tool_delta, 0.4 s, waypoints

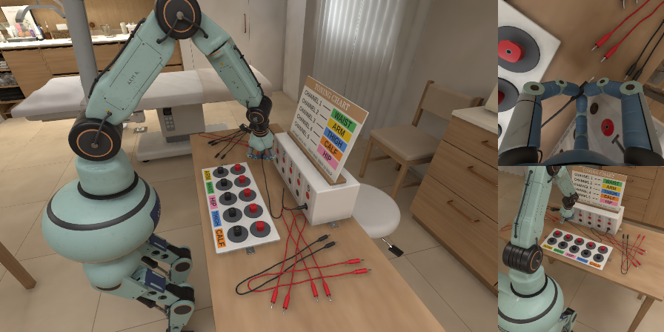R 40 556 862, 6 94 34, 94 -17 31, 10, tips 0 -12 133, 12 7 131, -11 8 133. Base. Camera 612, -1 57 82, 100 2 0

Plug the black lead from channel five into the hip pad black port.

R484470434510481490490t500507495i496497498m507491493 B500500500
